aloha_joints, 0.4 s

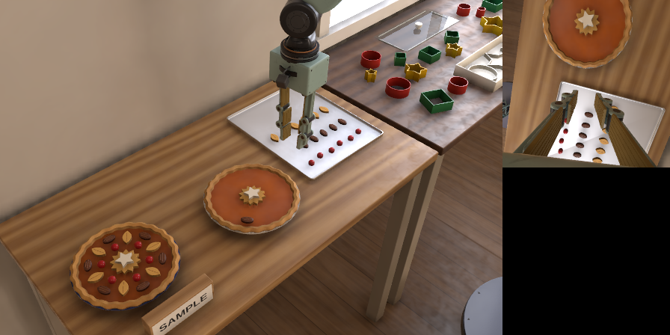R joints 58 45 97 1 37 -65, 464 -692 103, 1 0 -100, 11 -99 0, 43. Torso joints 155. Camera 1292 67 998, -49 -55 -67, -74 67 -1
[1.015, 0.792, 1.697, 0.021, 0.648, -1.141, 0.24, 0.155]

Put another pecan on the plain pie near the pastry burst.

[1.091, 0.820, 1.725, -0.002, 0.600, -1.007, 0.24, 0.155]
